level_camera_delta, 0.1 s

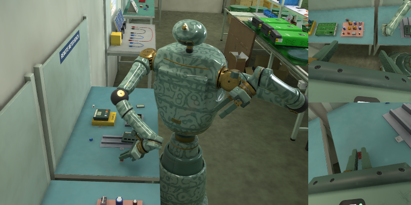R -118 973 1221, -77 61 18, 23 0 97, 11. L 289 574 1025, -72 67 -16, 6 30 95, 110. Base. Camera 1774, 2 47 88, 100 -5 0

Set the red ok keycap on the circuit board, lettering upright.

R495497516500513500497 L500500500 B500500500
